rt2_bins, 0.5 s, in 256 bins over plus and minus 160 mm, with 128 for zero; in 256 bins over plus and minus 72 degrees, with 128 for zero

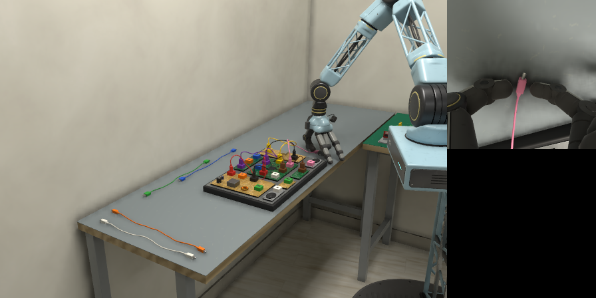R 410 -410 3, 0 -1 -100, -64 77 -1, 23, tips 0 -25 158, 30 124 157, 0 22 160, -30 123 159. Base. Camera 443 1474 739, 18 -92 -36, -98 -19 -3

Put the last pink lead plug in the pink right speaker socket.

0 128 128 129 128 128 128 234 128 132 128 128 128 128 128 123 127 128 128 128 128 128 128
